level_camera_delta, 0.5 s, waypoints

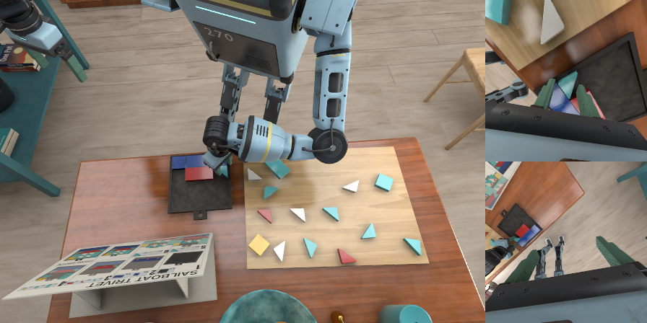R -451 510 516, 0 100 0, -91 0 41, 110. L -86 877 427, 0 100 -1, -65 -1 -76, 42. Camera 918, -2 89 45, 100 2 0

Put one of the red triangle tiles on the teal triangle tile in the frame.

R500500500 L564461447
